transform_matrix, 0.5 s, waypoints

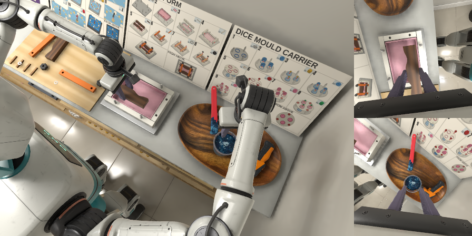R 515 -363 212, 0 -1 -100, 63 -78 0, 45. L 424 46 116, -1 1 -100, -99 -17 1, 41. Base. Camera 239 -361 962, 25 21 -94, 64 -77 0
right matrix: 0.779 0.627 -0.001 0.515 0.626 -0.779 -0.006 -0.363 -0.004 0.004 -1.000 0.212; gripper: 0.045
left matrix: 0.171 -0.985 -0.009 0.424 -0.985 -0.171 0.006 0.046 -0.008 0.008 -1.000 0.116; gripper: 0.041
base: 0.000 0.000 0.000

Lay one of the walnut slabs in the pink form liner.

right matrix: 0.780 0.626 -0.002 0.515 0.626 -0.780 -0.004 -0.363 -0.004 0.002 -1.000 0.212
left matrix: 0.171 -0.985 0.003 0.440 -0.985 -0.171 -0.002 0.022 0.003 -0.002 -1.000 0.105; gripper: 0.031
